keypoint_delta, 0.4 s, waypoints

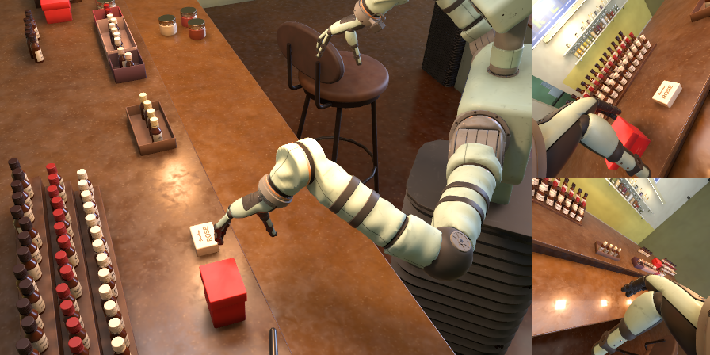R 175 629 1178, 0 100 0, -92 0 40, 81, tips 13 -10 103, 18 89 104, 3 90 105. L -38 748 705, 1 100 0, 99 -1 10, 81, tips 13 10 103, 18 -89 104, 3 -89 105. Camera 986, 0 65 76, 100 0 0

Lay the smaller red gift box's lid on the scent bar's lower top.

R500500500500500501500500501 L454525440494502519502499477
